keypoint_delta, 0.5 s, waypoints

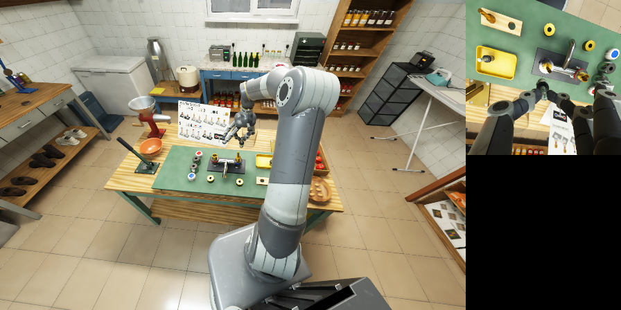R 54 611 663, -8 100 -1, -99 -8 -12, 6, tips 0 -15 175, 30 105 172, 0 14 178, -30 99 175. Base. Head -19 49. Camera 897, 0 75 66, 100 0 0

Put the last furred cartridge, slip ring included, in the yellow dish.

R627557510496499500507500507t500513494i500504497m500480491r500500500 B500500500 E500500
